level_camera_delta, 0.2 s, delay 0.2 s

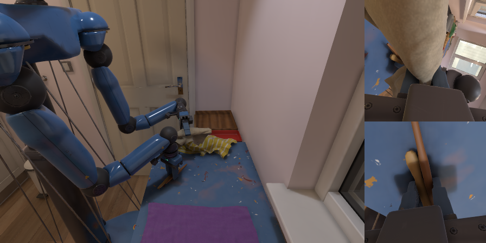R -76 658 671, 0 100 0, 76 0 -64, 25. L 2 535 821, 16 37 -91, 7 -93 -37, 19. Base. Camera 1504, -2 48 87, 100 5 0

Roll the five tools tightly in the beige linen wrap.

R465500502500468500497 L500500500500500500497 B500500500
